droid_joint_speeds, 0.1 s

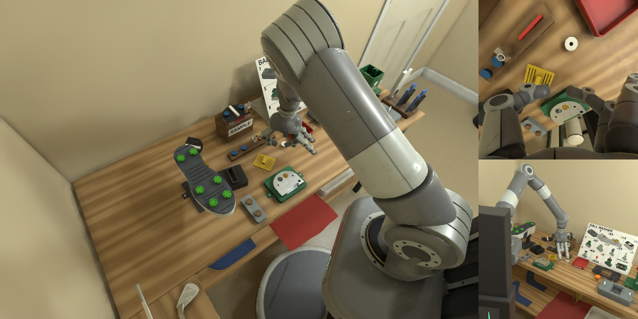R joints 7 50 -42 112 41 46 63, 432 -325 92, 0 0 -100, -92 -38 0, 26, tips 0 -26 158, 30 123 159, 0 23 160, -30 125 157. Torso joints 846. Base. Camera 271 315 875, 28 -52 -81, -88 -48 0

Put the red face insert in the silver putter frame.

[0.00, 0.52, -0.34, -0.65, 0.18, 0.62, 1.44, 0.83, 0.000, 0.000, 0.000, 0.000, 0.000, 0.000, 0.000, 0.000, 0.000, 0.000, 0.000, 0.000, 0.000, 0.000, 0.000, 0.00]
